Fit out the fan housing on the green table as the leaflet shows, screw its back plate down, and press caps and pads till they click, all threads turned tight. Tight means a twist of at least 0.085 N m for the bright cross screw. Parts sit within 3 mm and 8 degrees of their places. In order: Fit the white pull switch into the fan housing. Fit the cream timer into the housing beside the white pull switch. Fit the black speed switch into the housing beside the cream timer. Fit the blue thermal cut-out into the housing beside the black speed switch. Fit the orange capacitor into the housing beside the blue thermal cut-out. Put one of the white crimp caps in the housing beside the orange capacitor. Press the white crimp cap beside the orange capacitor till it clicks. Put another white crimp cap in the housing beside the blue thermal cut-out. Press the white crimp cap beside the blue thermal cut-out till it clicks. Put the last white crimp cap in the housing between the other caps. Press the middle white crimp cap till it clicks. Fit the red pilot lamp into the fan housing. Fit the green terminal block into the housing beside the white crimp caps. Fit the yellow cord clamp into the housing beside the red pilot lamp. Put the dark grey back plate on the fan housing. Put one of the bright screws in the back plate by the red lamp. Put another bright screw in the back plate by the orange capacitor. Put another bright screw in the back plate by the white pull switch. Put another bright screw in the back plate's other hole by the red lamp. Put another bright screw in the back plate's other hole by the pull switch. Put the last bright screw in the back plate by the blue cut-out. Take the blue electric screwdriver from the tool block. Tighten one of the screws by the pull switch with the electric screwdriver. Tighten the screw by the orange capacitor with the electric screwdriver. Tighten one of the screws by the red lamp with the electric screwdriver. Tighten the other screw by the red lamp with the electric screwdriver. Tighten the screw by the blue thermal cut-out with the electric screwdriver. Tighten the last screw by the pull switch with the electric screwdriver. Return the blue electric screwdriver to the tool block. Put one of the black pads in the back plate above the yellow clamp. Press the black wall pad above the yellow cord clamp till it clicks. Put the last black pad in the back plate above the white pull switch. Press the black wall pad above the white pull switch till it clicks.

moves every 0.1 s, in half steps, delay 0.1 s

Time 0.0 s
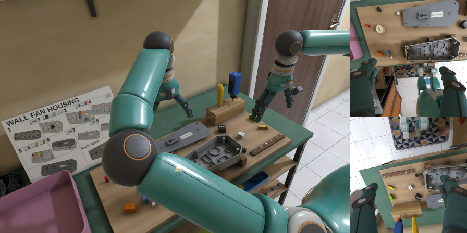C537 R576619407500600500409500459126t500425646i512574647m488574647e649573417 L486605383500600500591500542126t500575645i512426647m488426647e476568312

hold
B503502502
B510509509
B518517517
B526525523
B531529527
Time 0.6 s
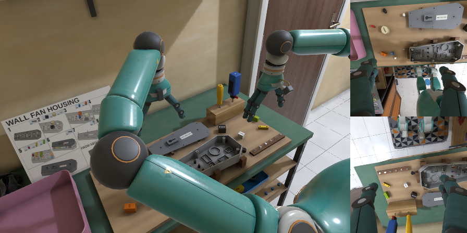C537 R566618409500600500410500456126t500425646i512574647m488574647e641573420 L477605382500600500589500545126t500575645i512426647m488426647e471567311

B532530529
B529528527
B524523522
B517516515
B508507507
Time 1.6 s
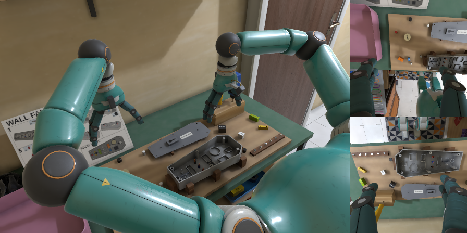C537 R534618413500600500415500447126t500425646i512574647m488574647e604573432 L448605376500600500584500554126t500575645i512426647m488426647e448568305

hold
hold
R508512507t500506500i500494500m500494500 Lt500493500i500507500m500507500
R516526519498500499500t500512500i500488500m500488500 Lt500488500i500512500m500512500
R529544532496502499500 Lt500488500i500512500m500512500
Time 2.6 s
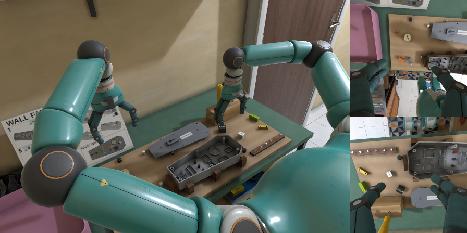C537 R545638426503600495414500449093t500442646i512553647m488553647e616583437 L447605376500600500584500554093t500558646i512448647m488448647e448568305

R541578543497502497500t500507500i500488500m500488500 Lt500493500i500511500m500511500
R541578543497502497500t500508500i500488500m500488500 Lt500492500i500511500m500511500
R538576542496502499500t500509500i500488500m500488500 Lt500491500i500511500m500511500
R533568538496502499500t500509500i500488500m500488500 Lt500491500i500505500m500505500
R524556526t500509500i500488500m500488500 Lt500491500i500505500m500505500
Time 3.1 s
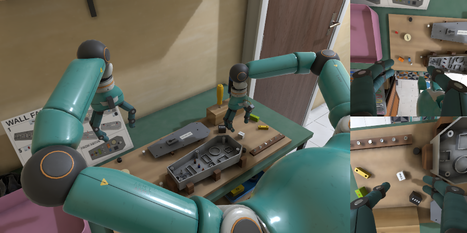C537 R556659437505599491413500450066t500453646i512536647m488536647e627593439 L447605376500600500584500554067t500547646i512463647m488463647e448567305

R511538515t500509500i500488500m500488500 Lt500491500
R504520506500502500500t500511500i500495500m500495500 Lt500500499i500502500m500502500
Rt500512500i500495500m500495500 Lt500493499i500508499m500508499
Rt500512500 Lt500496500i500501500m500501500
Rt500502500 Lt500495500
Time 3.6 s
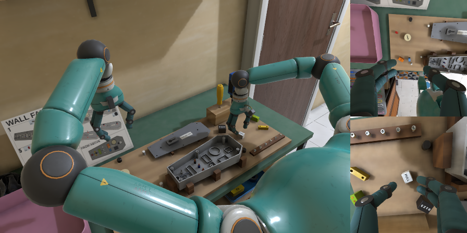C537 R559666440506599490413500451039t500468646i512524647m488524647e629597439 L447605376500600500584500554052t500538645i512469647m488469647e448567305

Rt500507498i500492498m500492498 Lt500498500
Rt500504500i500499500m500499500 Lt500499500
Rt500508498i500496499m500496499
Rt500514496i500492497m500492497
Rt500501500i500502500m500502500
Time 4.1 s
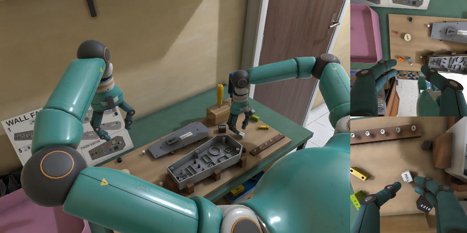C537 R559666440506599490413500451025t500477645i512519646m488519646e629597439 L447605376500600500584500554050t500535646i512467647m488467647e448567305

Ri500504501m500504501
hold
hold
hold
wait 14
R502508501500498500500
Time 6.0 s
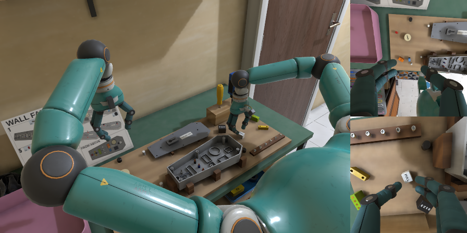C537 R559666440506599490413500451027t500477645i512521646m488521646e629597439 L447605376500600500584500554050t500534646i512467647m488467647e448567305

R504518500
R504524500500498500500e499502502
R502522501
R500512500
hold
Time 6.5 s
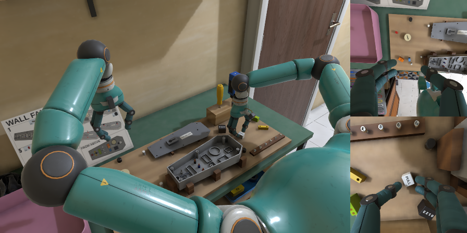C537 R560670440506599490413500450027t500477645i512521646m488521646e629598440 L447605376500600500584500554050t500534646i512467647m488467647e448568305

R500502500
hold
Rt500503500i500496500m500496500
Rt500504500i500495500m500495500
hold
Rt500504500i500496500m500496500
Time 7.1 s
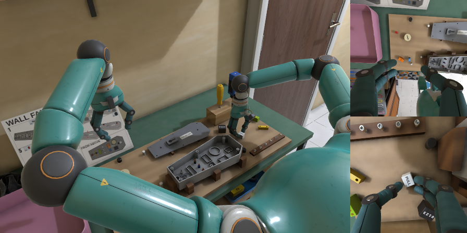C537 R560671440506599490413500450021t500480645i512518646m488518646e629598440 L447605376500600500584500554050t500534646i512467647m488467647e448568305

Rt500501500i500499500m500499500
Rt500504499i500497499m500497499
Rt500500501i500499500m500499500
Rt500503499i500497499m500497499
Rt500506498i500495498m500496499
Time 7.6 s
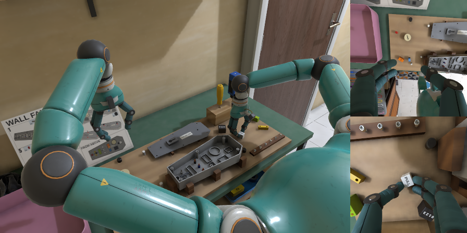C537 R560671440506599490413500450016t500482645i512516646m488515646e629599440 L447605376500600500584500554050t500534646i512467647m488467647e448568305

Rt500508497i500493498m500495498
Rt500506498
Rt500506498i500493498m500497499
Ri500492498m500498500
hold
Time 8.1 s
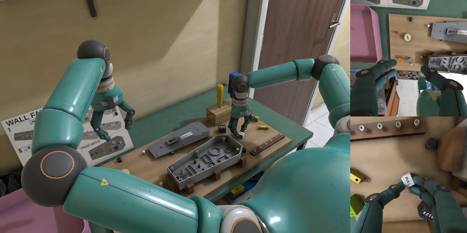C537 R560671440506599490413500450011t500485644i512516647m488510644e629599440 L447605376500600500584500554050t500534646i512467647m488467647e448568305

hold
R500482500t500503499i500493498
R501464498t500502500i500494498m500501501
R496456494500494500500t500501500m500502501
R490456488500484500500i500495499
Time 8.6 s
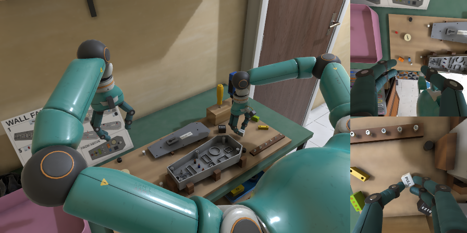C537 R560666440506599491414500450011t500485645i512516647m488510645e630597439 L447605376500600500584500554050t500534646i512467647m488467647e448568305

R486462480501474498500t500501500i500496499m500502501
R482468474501468498500t500501500i500497499m500503501
R477472470501464498500t500501500
R478474468503464499500t500501500
R480476469502464501500t500500499i500498499e475486499
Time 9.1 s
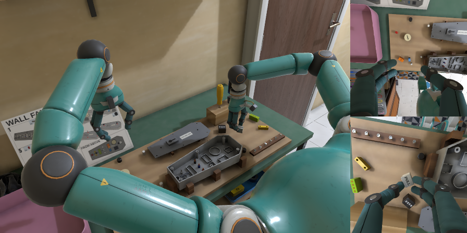C537 R555656434509599494431502428014t500483646i512516647m488513646e625594439 L447605376500600500584500554050t500534646i512467647m488467647e448568305

R479478471500464500500m500501500e473484498
R479482471500464500500
R478486468502462501500t500502500
R480490469502464501500t500506499i500495499m500497499
R480492469500464500500t500509497i500493497m500495498
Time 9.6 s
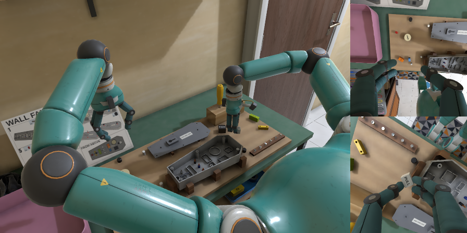C537 R549651425510599498460503408015t500483645i512515647m488513646e617591439 L447605376500600500584500554050t500534646i512467647m488467647e448568305

R481496471500464500500t500507498i500493498
R479500471502464501500t500505499i500494498m500498500
R480504469502464501500t500502500m500501501
R480504469500464500500t500501500i500495499m500502501e469498497
R481506471500464500500i500496499m500502501e470494495
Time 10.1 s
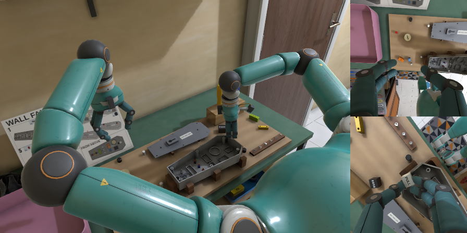C537 R544651418510599503490504401011t500485645i512516647m488510645e609591439 L447605376500600500584500554050t500534646i512467647m488467647e448568305

R481510471502464501500t500501499e469502497
R485520477502472501500i500497499m500502501e475510499
R491528484500482500500t500501499
R496538492500492500500t500501500m500502500
R499536497
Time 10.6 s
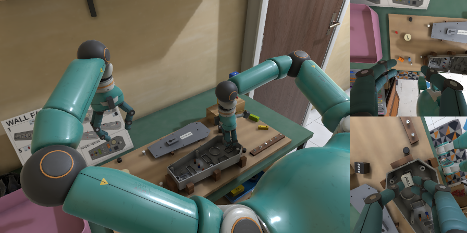C537 R539656411509599506519505402014t500483645i512516647m488512646e602592439 L447605376500600500584500554050t500534646i512467647m488467647e448567305

R500524500t500501500
Ri500498499
hold
hold
hold
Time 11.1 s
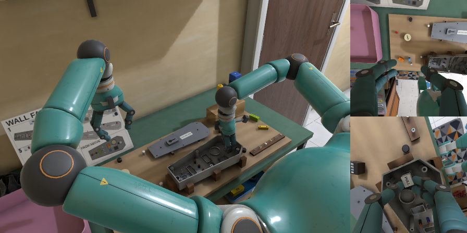C537 R539660411509599507519505402014t500483646i512516647m488513646e601595439 L447605376500600500584500554050t500534646i512467647m488467647e448567304

R500500500499498491500
R498502499501496481500
R496504499500496478500
R497504497500498478500
hold
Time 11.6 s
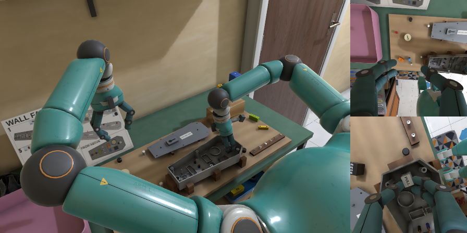C537 R539661411521598506522502402014t500483646i512516647m488513646e595595438 L447605376500600500584500554050t500534646i512467647m488467647e448567304

R500500500
R501502503
R500506500
R500510500
R500512500
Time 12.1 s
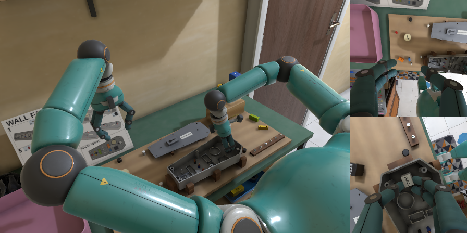C537 R539662411524597507522501402014t500483646i512516647m488513646e592596437 L447605376500600500584500554050t500534646i512467647m488467647e448567304

R500510500
R500510500
R500508500
Rt500502499
hold
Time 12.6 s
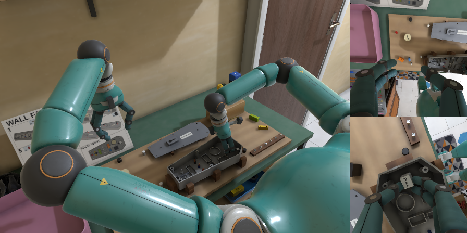C537 R539664411524597507522501402014t500483646i512515646m488513646e592597437 L447605376500600500584500554050t500534646i512467647m488467647e448567304

hold
R500494500t500503499i500497500m500499500
R500488500t500504499m500498500
R500484500i500496499
R500486500t500503499
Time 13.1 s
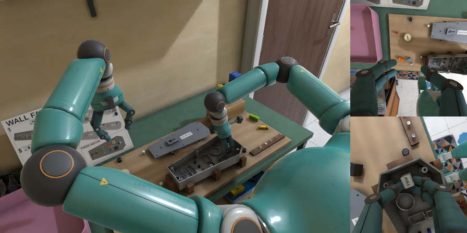C537 R539662411524597507522501402013t500484645i512516647m488512646e592597437 L447605376500600500584500554050t500534646i512467647m488467647e448567304

R500490500t500501500
Ri500497499m500501500
hold
hold
Rt500501499m500501500
hold
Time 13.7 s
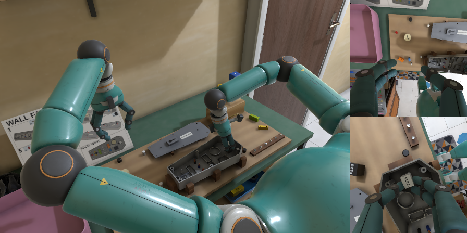C537 R539660411524597507522501402014t500483646i512516647m488512646e593596437 L447605376500600500584500554050t500534646i512467647m488467647e448567304

Ri500498499
Rt500501500
Rt500502500i500497499
R502500501503500503500m500499500
R504500500505500508500t500503499
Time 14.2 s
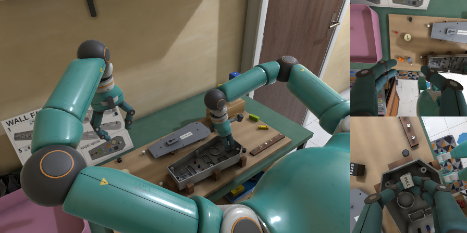C537 R539660411524597507522501402014t500483646i512516647m488513646e593596437 L447605376500600500584500554050t500534646i512467647m488467647e448567304

R506498500507502511500t500502499
R504498500507502511500m500501500e518486503
R502500501504500508500
Rt500501500
R500502500i500498499
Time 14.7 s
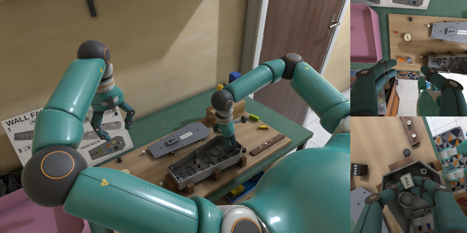C537 R540661411516598511521508402014t500483645i512516647m488513646e596594438 L447605376500600500584500554050t500534646i512467647m488467647e448568305

R500506500
R500510500
R500510500
R500510500
R500510500
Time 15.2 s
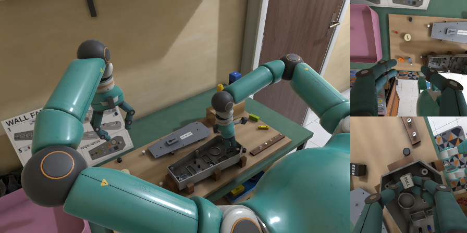C537 R540662411516598512521508402014t500483646i512516647m488513646e596595438 L447605376500600500584500554050t500534646i512467647m488467647e448568305

hold
R500502500
Ri500498500
hold
hold
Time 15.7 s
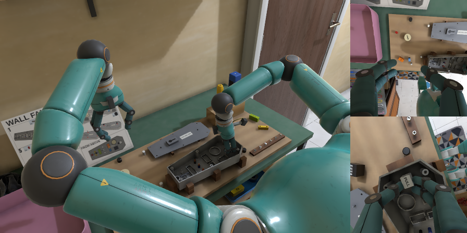C537 R540663411516598511521508402014t500483646i512516647m488513646e596595438 L447605376500600500584500554050t500534646i512467647m488467647e448568305

Rt500501500i500499500
Rt500499500i500500499
Rt500498500i500502500m500502500
Rt500497500i500503500m500503500
Rt500496500i500504500m500505500
